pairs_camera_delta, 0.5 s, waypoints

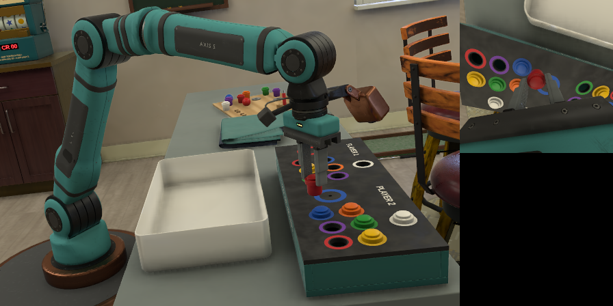R 159 43 942, 12 94 32, -49 -23 84, 33. Base. Camera 1238, -12 -94 -32

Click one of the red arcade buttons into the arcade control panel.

position x=+14 y=+54 z=-124 rotation rx=-0.3 ry=+0.0 rz=+0.1 grip=-33 | base forward=+0 left=+0 turn_left=+0.0
